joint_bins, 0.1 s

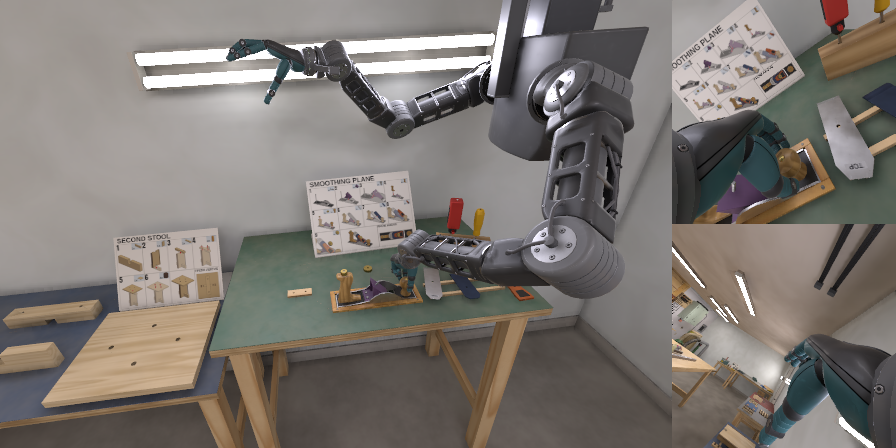R joints 67 -2 -43 78 1 -45 37, 720 127 651, 74 35 -57, 52 24 82, 96, tips 15 -12 123, 21 106 124, 4 106 125, -13 107 122. L joints 25 54 -73 109 62 -34 -29, 326 128 52, -3 0 -100, -25 97 1, 45, tips 15 -17 124, 24 -77 126, 6 -77 126, -10 -41 66. Torso joints 599. Base. Camera 436 903 680, 11 -87 -47, -99 -10 -5

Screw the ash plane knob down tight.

128 128 128 128 128 128 128 255 128 128 128 128 128 128 128 128 128 128 128 128 103 124 149 135 87 123 174 119 128 128 128 128 128 128 128 128 128 128 128 128 127 128 128 128
